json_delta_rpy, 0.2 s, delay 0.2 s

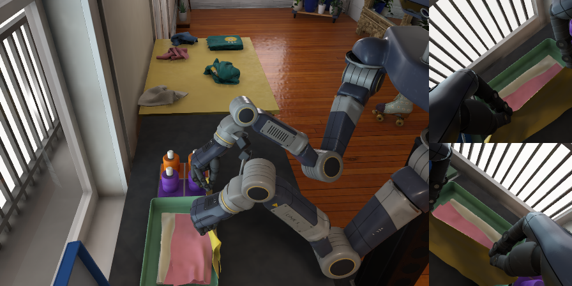R 566 17 179, -6 15 -99, 99 16 -3, 0, tips 16 41 125, 23 48 125, 7 53 126, -10 43 56, -22 42 51. L 565 158 179, -6 -15 -99, -99 14 4, 0, tips 15 -40 125, 23 -45 124, 8 -49 126, -10 -43 56, -22 -41 51. Base. Camera 579 713 848, -4 -80 -60, -100 5 0

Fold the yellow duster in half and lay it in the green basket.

{"right": {"position": {"x": 12.6, "y": 0.3, "z": -2.6}}, "left": {"position": {"x": 12.7, "y": 0.0, "z": -3.6}}}
